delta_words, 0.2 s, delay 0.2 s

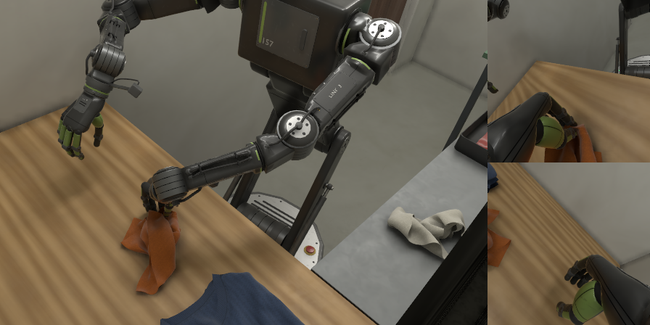R -291 826 912, 0 100 1, -56 1 -83, 40, tips 15 19 124, 21 74 126, 4 75 125, -12 75 121, -28 77 109. L -90 937 828, 0 100 -1, 32 -1 -95, 0, tips 15 -39 125, 22 -51 126, 6 -50 126, -13 -47 122, -28 -49 109. Base. Camera 964, 8 67 74, 99 -11 0

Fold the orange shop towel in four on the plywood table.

R right 0 L right 1 up 17 near 1 ccw 2t504464481i497521490m499512494r500500500l500500500
